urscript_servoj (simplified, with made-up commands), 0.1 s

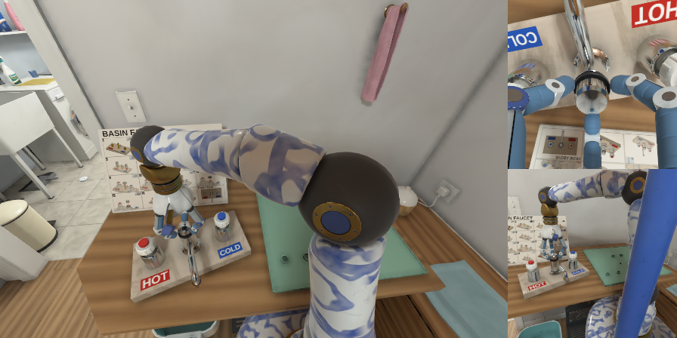R joints 3 12 54 96 -10 77 -12, 352 282 131, 0 1 -100, 42 91 1, 41, tips 0 -29 147, 25 14 147, -25 14 147. Torso joints 375. Base. Camera 25 139 571, 77 -11 -62, -14 -99 0
servoj([0.0506, 0.2096, 0.9480, 1.6747, -0.1704, 1.3394, -0.2134])
rq_move(181)
set_thumb([0.000, -0.029, 0.147])
set_index([0.025, 0.014, 0.147])
set_middle([-0.025, 0.014, 0.147])
set_torso([0.375])
set_base([0.000, 0.000, 0.0000])

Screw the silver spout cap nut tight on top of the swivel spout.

servoj([0.1115, 0.2377, 1.0372, 1.6689, -0.2062, 1.3535, -0.6864])
set_thumb([0.000, -0.029, 0.146])
set_base([0.000, 0.000, -0.0001])
